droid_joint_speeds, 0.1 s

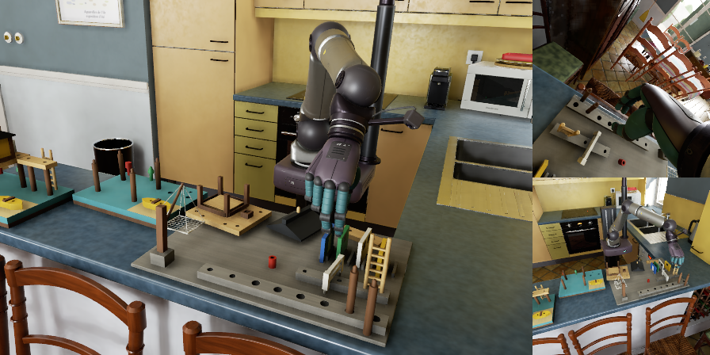R joints -23 37 3 61 -22 50 34, 681 247 171, 0 -1 -100, 100 0 0, 24, tips 15 27 125, 24 66 125, 6 67 125, -10 40 66, -22 39 59. Torso joints 642. Base. Camera 1315 393 496, -85 -37 -36, -41 91 3

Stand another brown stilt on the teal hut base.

[-0.11, 0.31, -0.03, -0.36, -0.03, 0.07, 0.08, 0.75, 0.000, 0.000, 0.000, 0.000, 0.000, 0.000, 0.000, 0.000, 0.000, 0.000, 0.000, 0.000, 0.000, 0.000, 0.000, 0.000, 0.000, 0.000, 0.00]
